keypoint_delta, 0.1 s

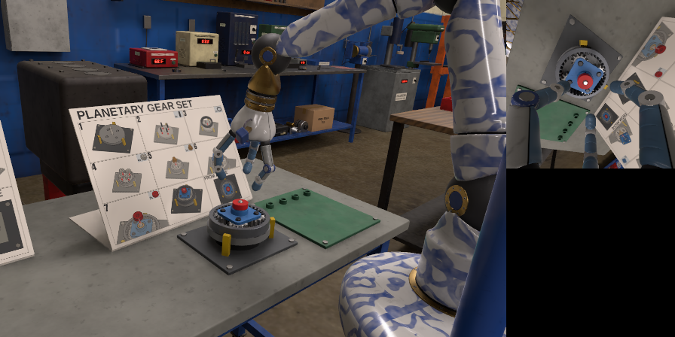R -1 294 795, -15 98 8, -70 -17 69, 67, tips 0 -43 147, 36 21 147, -35 20 147. Base. Camera 444, 2 33 94, 100 -7 0

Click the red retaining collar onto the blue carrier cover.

R518488489464506519465473522t500498500i503501500m498501500 B500500500
